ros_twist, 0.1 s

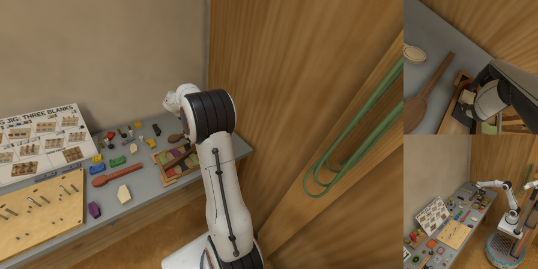R 625 -165 41, -2 17 -99, -9 -98 -17, 21, tips 21 38 177, 22 96 178, 9 64 89, -14 61 79, -31 60 72. Base. Camera 16 115 672, 66 -36 -66, -48 -88 0

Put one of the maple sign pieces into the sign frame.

twist: {linear: {x: -0.005, y: -0.008, z: 0.001}, angular: {x: 0.04, y: -0.02, z: 0.04}}
gripper: {position: 0.006}
thumb: {thumb_x: 0.000, thumb_y: 0.000, thumb_z: 0.000}
index: {index_x: 0.000, index_y: 0.000, index_z: 0.000}
middle: {middle_x: 0.000, middle_y: 0.000, middle_z: 0.000}
ring: {ring_x: 0.000, ring_y: 0.000, ring_z: 0.000}
little: {little_x: 0.000, little_y: 0.000, little_z: 0.000}
cmd_vel: {linear: {x: 0.000, y: 0.000}, angular: {z: 0.00}}
